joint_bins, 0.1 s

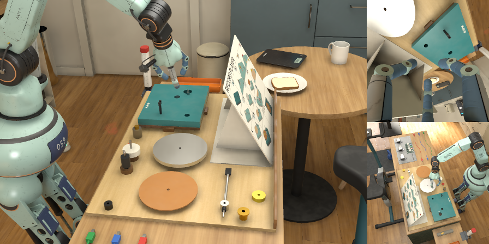R joints 3 16 103 28 53 -127, 489 68 231, 10 36 -93, -32 89 31, 48, tips 0 -32 147, 28 16 147, -28 16 147. Torso joints 301. Base. Camera 760 -1206 869, -16 83 -53, 99 16 -5

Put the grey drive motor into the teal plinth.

131 128 133 134 128 133 86 128 128 128 128 128 128 128 128 128 128 128 128 128
